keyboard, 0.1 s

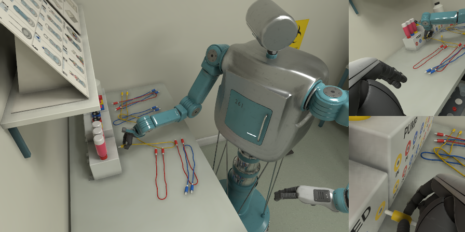R -255 929 875, -41 86 -31, -29 20 93, 2, tips 18 34 106, 19 57 108, 6 45 62. L 391 727 452, -9 92 37, 98 15 -15, 96, tips 15 12 123, 21 -106 124, 4 -106 125. Base. Camera 978, 0 64 77, 100 0 0

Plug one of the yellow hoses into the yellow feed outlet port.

R> a1 f1 s1 x2
